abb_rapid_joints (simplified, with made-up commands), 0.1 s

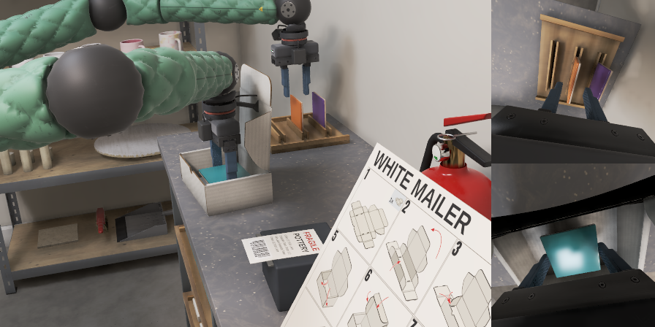R joints 104 30 -106 102 100 -79 61, 766 -42 846, -1 -1 -100, 14 -99 0, 90. L joints 103 30 -105 62 -76 87 -58, 1007 254 920, 0 0 -100, 100 2 0, 40. Torso joints 497. Base. Camera 601 -1273 1331, 16 92 -36, 98 -19 -7
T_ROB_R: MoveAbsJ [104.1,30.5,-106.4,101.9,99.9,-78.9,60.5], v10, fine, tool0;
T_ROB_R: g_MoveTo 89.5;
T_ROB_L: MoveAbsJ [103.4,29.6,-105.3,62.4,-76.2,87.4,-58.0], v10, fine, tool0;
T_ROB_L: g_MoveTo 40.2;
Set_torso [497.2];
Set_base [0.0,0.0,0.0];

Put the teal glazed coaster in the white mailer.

T_ROB_R: MoveAbsJ [102.6,30.7,-107.1,102.5,97.8,-77.1,61.2], v300, fine, tool0;
T_ROB_R: g_MoveTo 80.0;
T_ROB_L: MoveAbsJ [102.2,30.1,-105.9,63.4,-76.8,85.5,-57.5], v200, fine, tool0;
